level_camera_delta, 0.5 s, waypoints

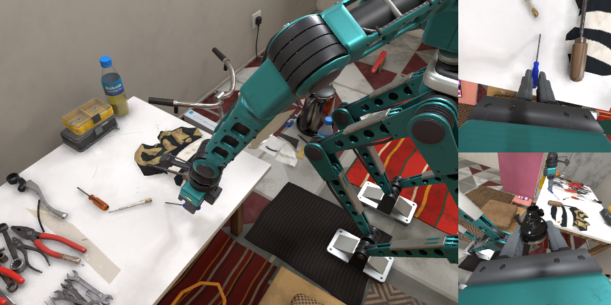R 219 607 889, -44 35 -83, -88 -37 31, 48. L -93 707 507, -25 95 16, 52 -1 86, 14. Camera 771, -1 72 69, 100 1 0

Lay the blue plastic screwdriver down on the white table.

R500500499500500500490 L510540492487500480498
